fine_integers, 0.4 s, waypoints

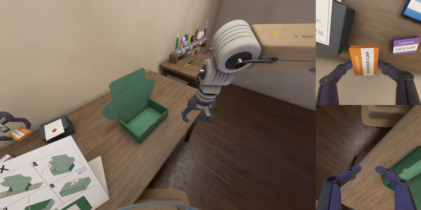R 391 -151 192, 10 0 -99, 0 100 0, 31, tips 0 -24 146, 0 23 147. L 376 689 99, 9 21 -97, -92 40 0, 49, tips 0 26 146, 0 -40 146. Base. Head 0 44. Camera 107 3 558, 72 0 -70, 0 -100 0
39066,-15090,19154,-70,30388,-13,3082,0,-2422,14568,0,2320,14660,37604,68932,9881,-16125,24635,1830,4941,0,2615,14617,0,-3985,14646,0,0,0,16,7678

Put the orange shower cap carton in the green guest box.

39030,-15146,19170,-67,30378,9,3143,0,-2407,14565,0,2352,14668,35708,56744,17225,-14058,26005,1402,3449,0,1691,14388,0,-2601,14524,-4,10,4,21,7674
